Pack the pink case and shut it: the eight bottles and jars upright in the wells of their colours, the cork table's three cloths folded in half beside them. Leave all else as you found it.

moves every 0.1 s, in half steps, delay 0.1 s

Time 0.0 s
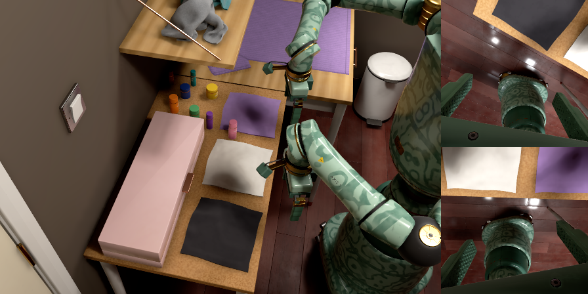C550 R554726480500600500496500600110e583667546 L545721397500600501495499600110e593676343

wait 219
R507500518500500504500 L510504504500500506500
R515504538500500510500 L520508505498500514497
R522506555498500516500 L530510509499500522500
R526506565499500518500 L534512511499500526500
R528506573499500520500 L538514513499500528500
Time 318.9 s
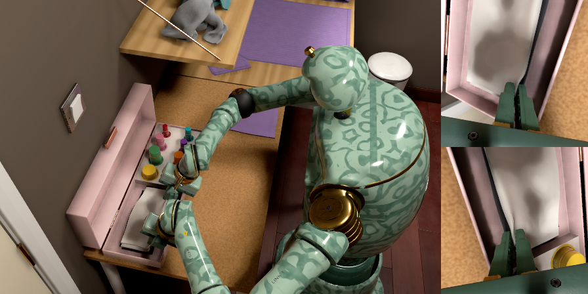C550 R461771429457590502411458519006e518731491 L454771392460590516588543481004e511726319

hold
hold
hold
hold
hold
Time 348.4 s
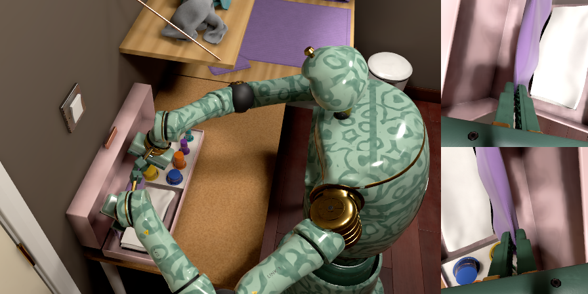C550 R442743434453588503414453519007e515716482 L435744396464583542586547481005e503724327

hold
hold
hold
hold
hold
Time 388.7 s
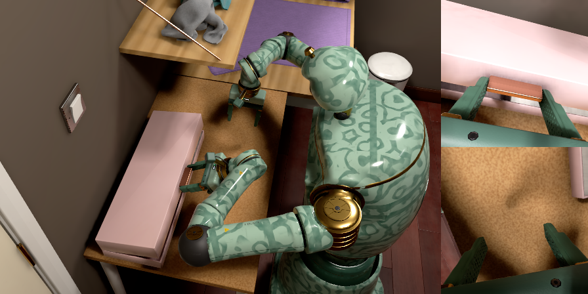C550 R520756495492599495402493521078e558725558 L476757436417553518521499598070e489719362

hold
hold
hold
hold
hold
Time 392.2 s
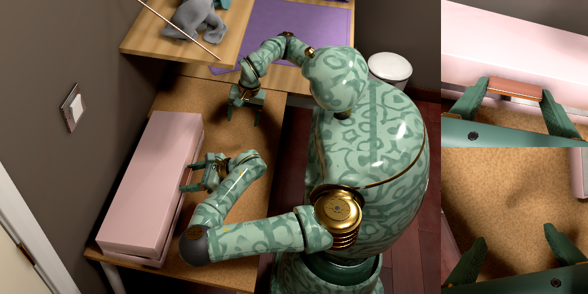C550 R520756495492599495402493521078e558725558 L476757436417553518521499598070e489719362

L495504506
L495508506499500503500
L495510506
L495508506
L499498503500500500500
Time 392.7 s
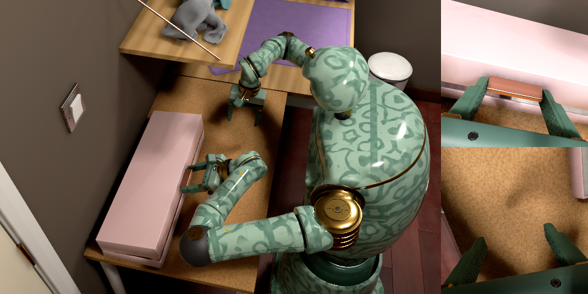C550 R520756495491599495402493521078e558725558 L476758436417552518521499598070e489720363

hold
hold
hold
hold
hold
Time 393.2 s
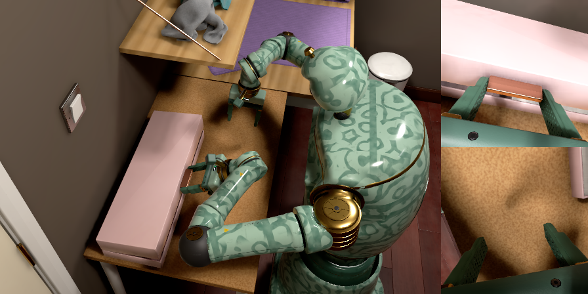C550 R520756495492599495402493521078e558725558 L476759436417553518521500598070e489721363

hold
hold
L499496503
hold
hold
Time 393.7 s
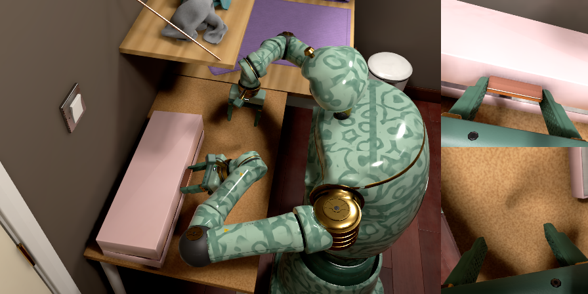C550 R520756496492600495402493521078e558725558 L476759436417553518521499598070e489721363

hold
hold
hold
hold
hold
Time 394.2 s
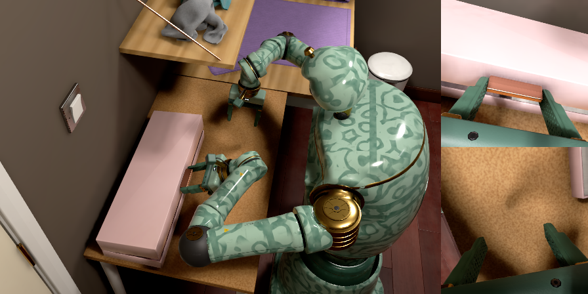C550 R520756496492600495402493521078e558725558 L476759436417553518521499598070e489721363

hold
hold
hold
hold
hold
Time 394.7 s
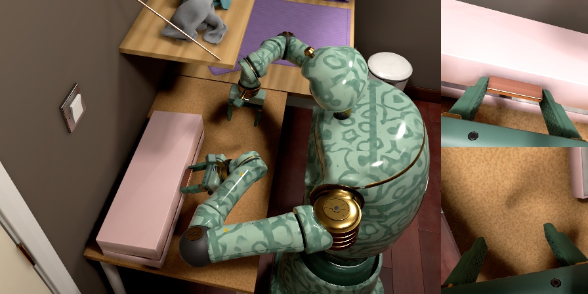C550 R520756495492600495402493521078e558725558 L476758436417553518521500598070e489721363

hold
hold
hold
hold
hold
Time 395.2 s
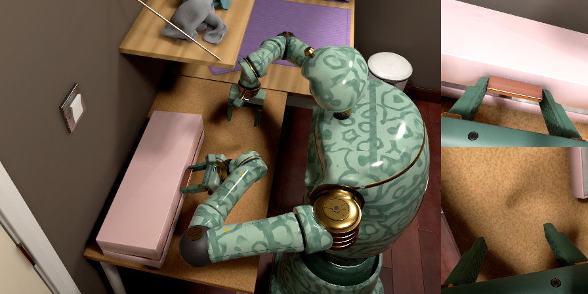C550 R520756495492599495402493521078e558725558 L476758436417553518521500598070e489721363

hold
hold
hold
hold
hold
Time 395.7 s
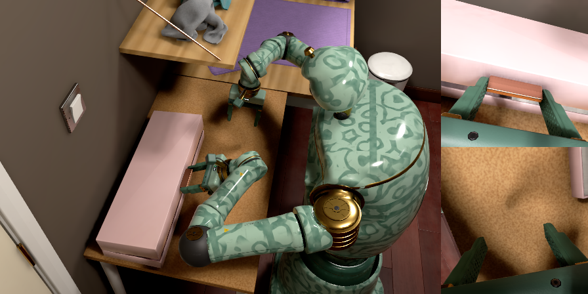C550 R520756495492600495402493521078e558725558 L476758436417553518521500598070e489721363

hold
hold
hold
hold
hold
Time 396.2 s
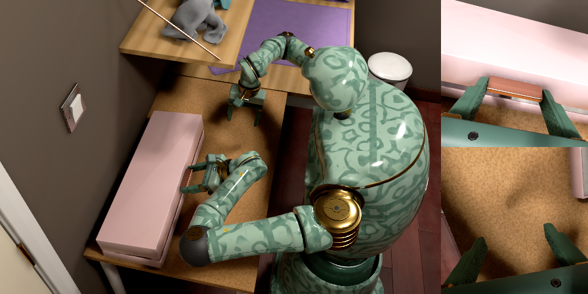C550 R520756495492599495402493521078e558725558 L476758436417553518521500598070e489721363

hold
hold
hold
hold
hold
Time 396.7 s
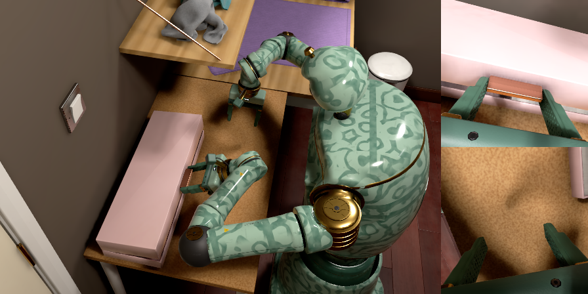C550 R520756495492599495402493521078e558725558 L476758436417553518521500598070e489721363

hold
hold
hold
hold
hold
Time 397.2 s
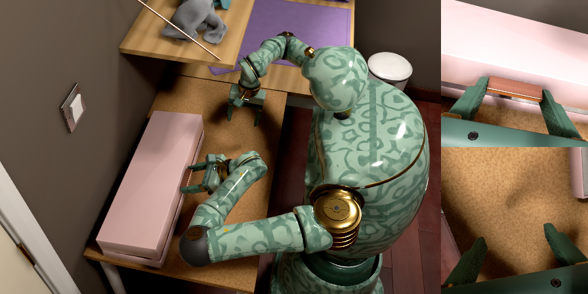C550 R520756495492599495402493521078e558725558 L476758436417553518521500598070e489721363

hold
hold
hold
hold
hold
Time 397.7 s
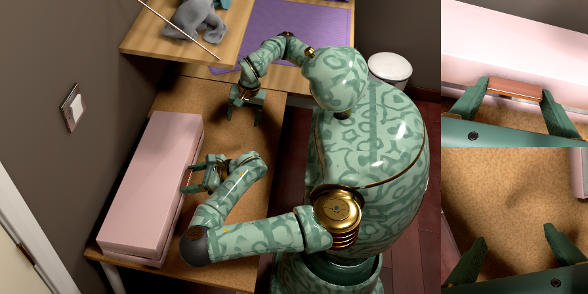C550 R520756495492599495402493521078e558725558 L476758436417553518521500598070e489721363

hold
L497500503501502502500
L497502503
L497506503499502503500
L497508503499500503500
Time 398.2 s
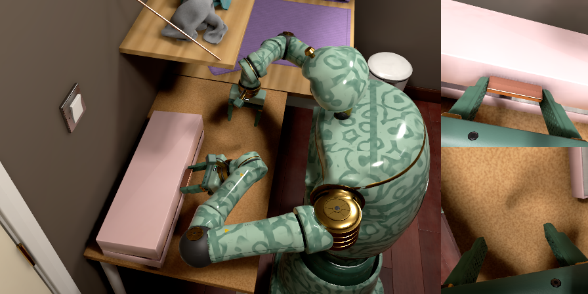C550 R520756495491599495402493521078e558725558 L476759436416552518521500598070e489721363

L499510503
L499510503
L497508503
L497508503499502503500
L497508503
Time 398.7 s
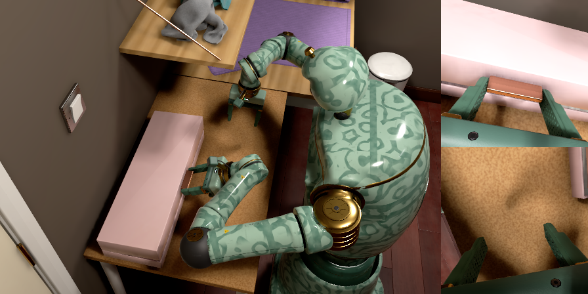C550 R520756495492599495402493521078e558725558 L477760436416551518521499598070e489723363

L497508503
L497506503
L497506503498500501500
L497506503
L497506503
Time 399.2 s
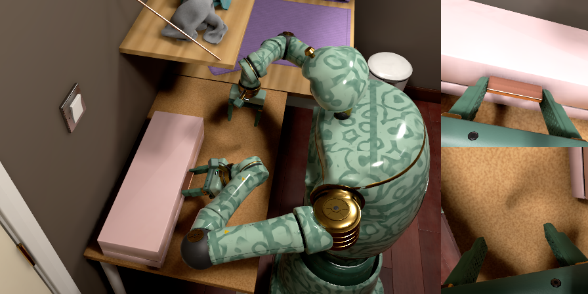C550 R520756495492599495402493521078e558725558 L477762436415550519521500598070e490724363

hold
hold
hold
hold
hold
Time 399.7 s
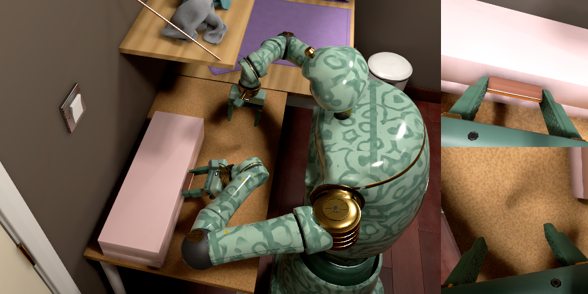C550 R520756495492599495402493521078e558725558 L477763436415550519521499598070e490725363

hold
hold
hold
hold
hold
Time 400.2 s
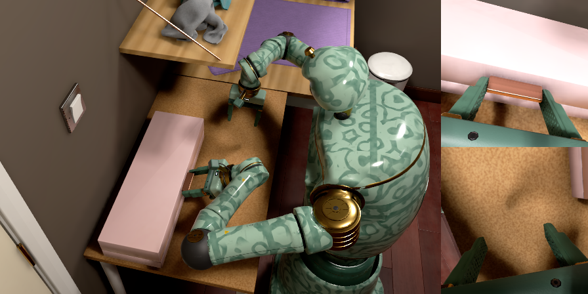C550 R520756495492599495402493521078e558725558 L477763436415550519521499598070e490725363

hold
hold
hold
hold
hold
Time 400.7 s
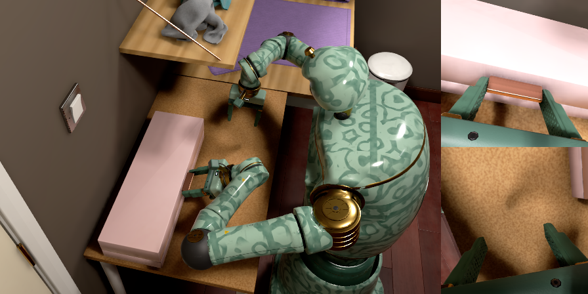C550 R520756495492599495402493521078e558725558 L477763436415550519521499598070e490725363

hold
hold
hold
hold
hold
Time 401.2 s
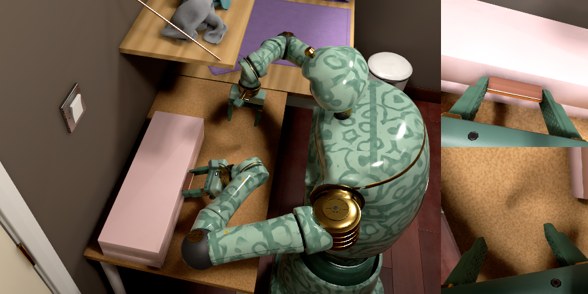C550 R520756495492599495402493521078e558725558 L477763436415550518521499598070e490725363

hold
hold
hold
hold
hold
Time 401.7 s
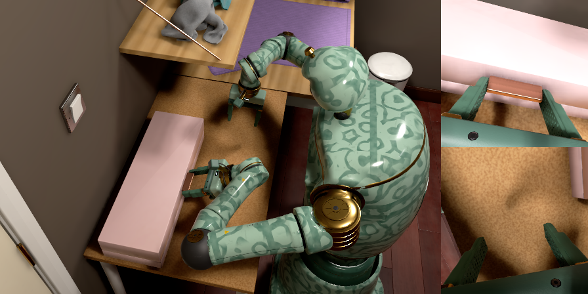C550 R520756495492599495402493521078e558725558 L477763436415550518521499598070e490725363

hold
hold
hold
hold
hold
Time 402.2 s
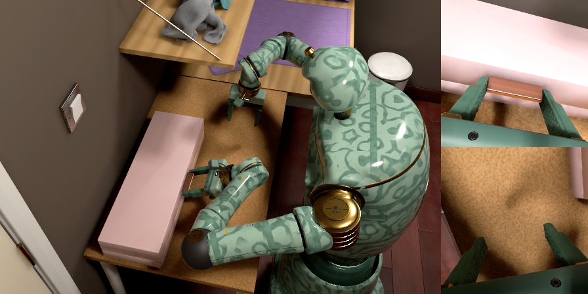C550 R520756495492599495402493521078e558725558 L477763436415550518521499598070e490725363

hold
hold
hold
hold
hold
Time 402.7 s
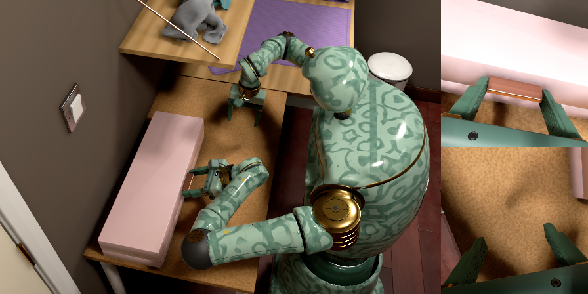C550 R520756495492599495402493521078e558725558 L477763436415550518521499598070e490725363

hold
hold
hold
hold
hold
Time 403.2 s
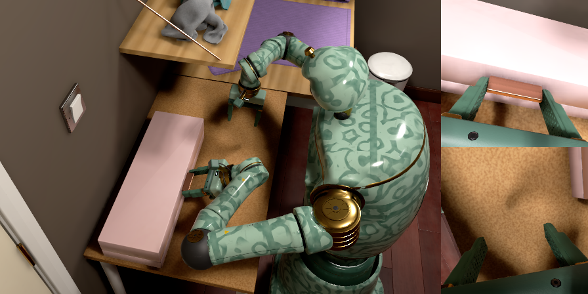C550 R520756495492599495402493521078e558725558 L477763436415550518521499598070e490725363

hold
hold
hold
hold
hold
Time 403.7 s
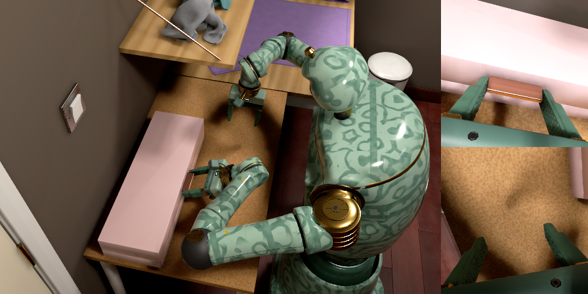C550 R520756495492599495402493521078e558725558 L477763436415550518521499598070e490725363

hold
hold
L497502503
hold
L497502503
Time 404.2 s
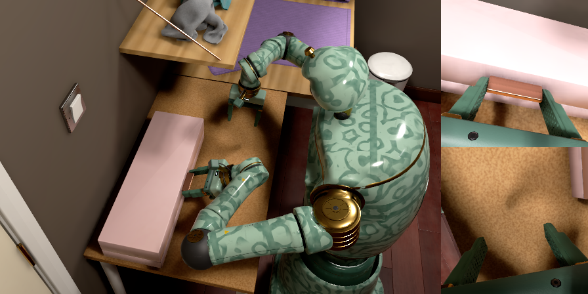C550 R520756495492599495402493521078e558725558 L477763436415550518521499598070e490725363

L497502503
hold
hold
hold
hold
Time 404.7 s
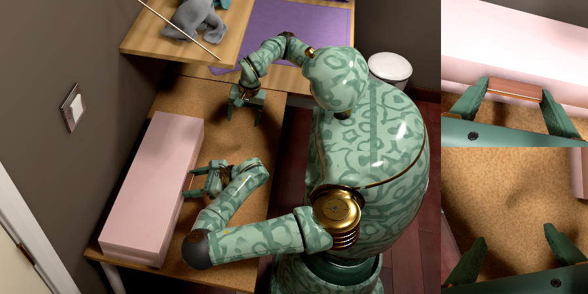C550 R520756495492599495402493521078e558725558 L477763436415549518521499598070e490725363

L500500500500500500500
hold
hold
hold
R500500500500500500506 L501500502500500500525
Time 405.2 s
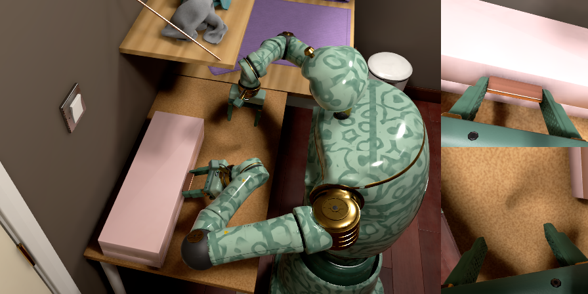C550 R520756496492599495402493521078e558725558 L477763436415549519521499598070e490725363

hold
hold
R502498499
L502498499500500500505
L510494497
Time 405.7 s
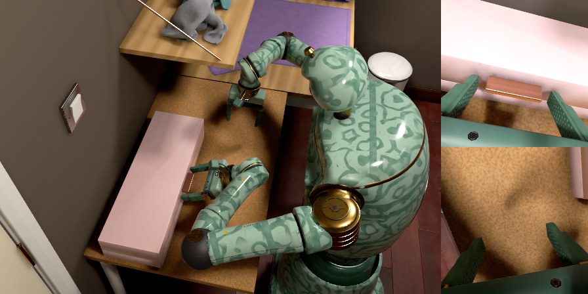C550 R520756496492600495402493521084e558725558 L477763436415549519521499598100e490725363

R500500500500500500504 L520488496498502501506
L529480491497504497500
R502498499500500500504 L533474485497504490500
R502498499 L525472480495506485500
R502498499500500500505 L515472474492510480500
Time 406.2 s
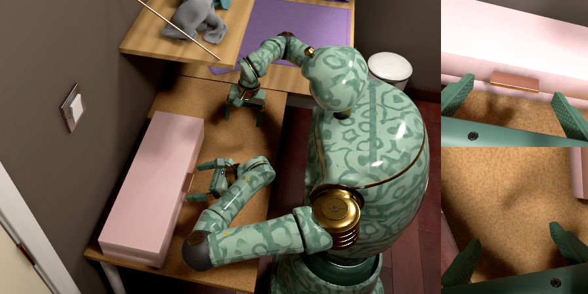C550 R520756496492600495402493521093e558725558 L484759434418554520524500597106e490725361

L511474474490512476500
R500500500500500500504 L511474474492512473503
L511474474492510473500
R502500499500500500504 L511474476492510475500
R502498499 L510478478493510479500
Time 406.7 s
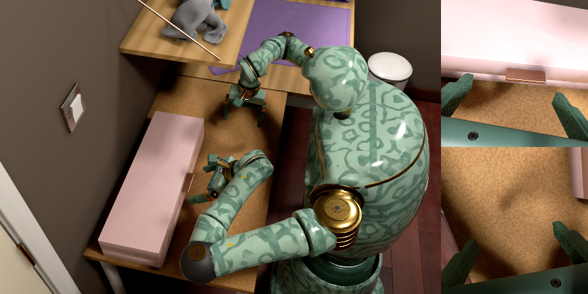C550 R520756496492600494402493521102e558725558 L486753428433571523534502594109e491716350

R500498500500500500505 L509480481495510483500
L507484483495506485500
L507486487495504489500
L504492492496502493500
L501496497499502496500
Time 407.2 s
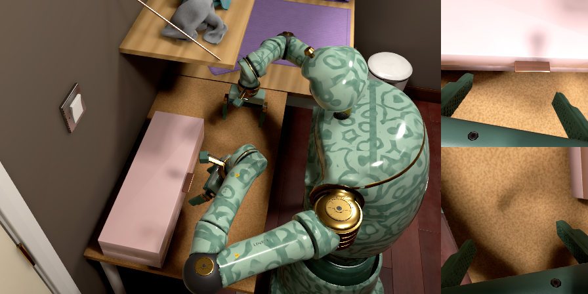C550 R520756496492600494402493521110e558725558 L488748423446581523541501591109e493710342

hold
hold
L502500499
hold
hold
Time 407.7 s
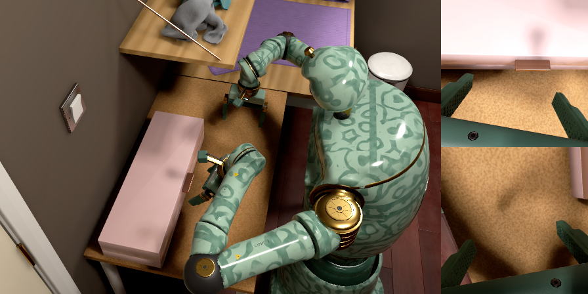C550 R520756496492600494402493521110e558725558 L489748422448582523542500591109e493710342

R501498497 L501500497
hold
hold
R502500499 L500500500
hold
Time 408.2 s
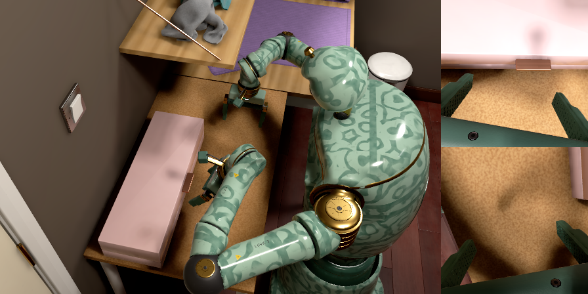C550 R520756495492600494402493521110e558725558 L489748422448582523542501591109e493710341

hold
hold
hold
hold
hold
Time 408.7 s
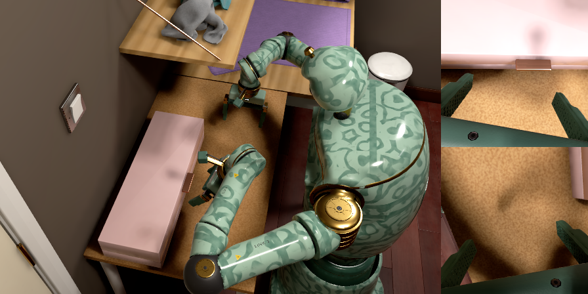C550 R520756495492600494402493521110e558725558 L488748422448582523542501591109e493710341

hold
hold
hold
hold
hold
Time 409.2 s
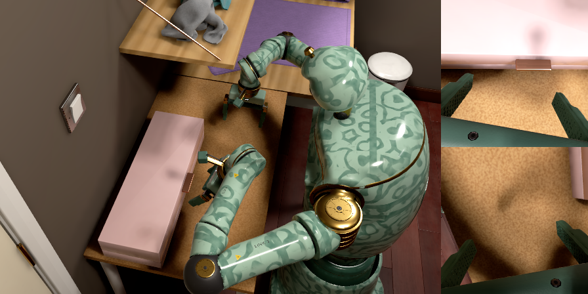C550 R520756495492600494402493521110e558725558 L488748422448582523542501591109e493710341

hold
hold
B499500500
B491500500
B476500500
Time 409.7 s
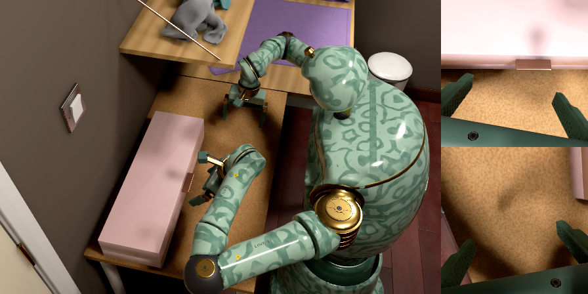C550 R520756495492600494402493521110e558725558 L488748422448582523542501591109e493710341

R506496498501500502500 B462500500
B452500500
B450500500
B454500500
B464500500
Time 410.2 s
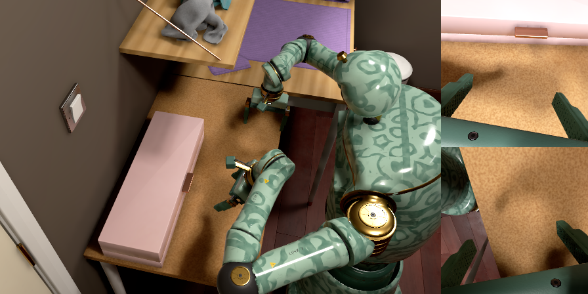C550 R542756490491599495402493521110e582725552 L511748417448582523542501591109e517710336

B480500500
hold
hold
hold
hold
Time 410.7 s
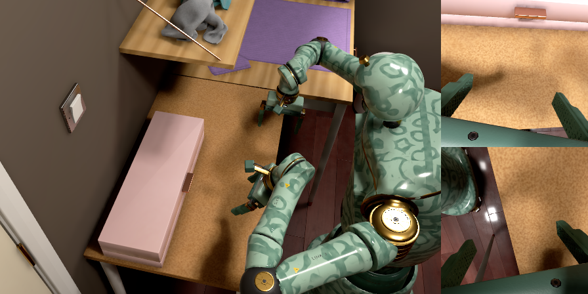C550 R549757489492599494402493521110e587725551 L517748416448582523542501591109e522710335

hold
hold
hold
hold
hold
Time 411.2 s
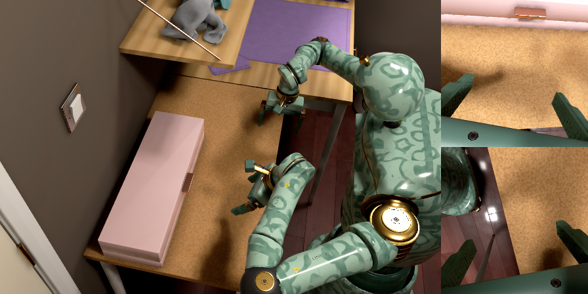C550 R549756489492599494402493521110e587725551 L518748416448582523542501591109e522710335

hold
hold
hold
hold
hold
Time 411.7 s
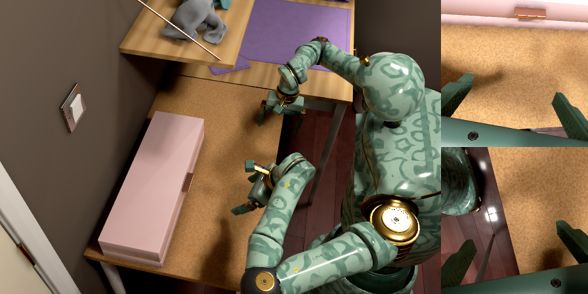C550 R549756489492599494402493521110e587725551 L518748416448582523542501591109e522710335

hold
hold
hold
hold
hold
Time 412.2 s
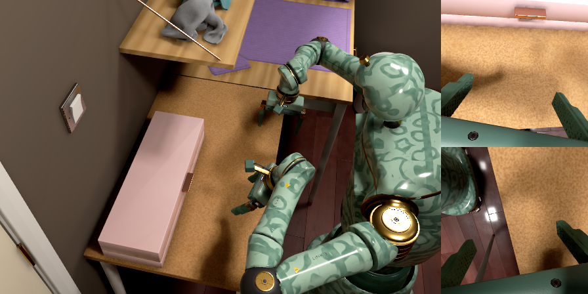C550 R549756489492599494402493521110e587725551 L517748416448582523542501591109e522710335

hold
hold
hold
hold
hold
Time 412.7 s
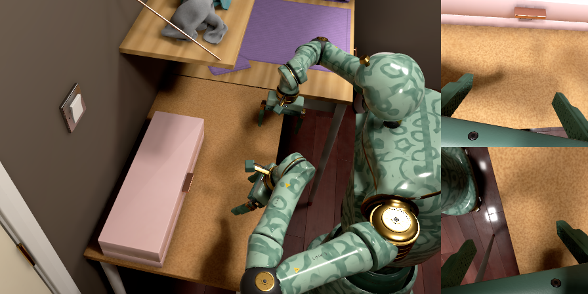C550 R549756489492599494402493521110e587725551 L517748416448582523542501591109e522710335

done
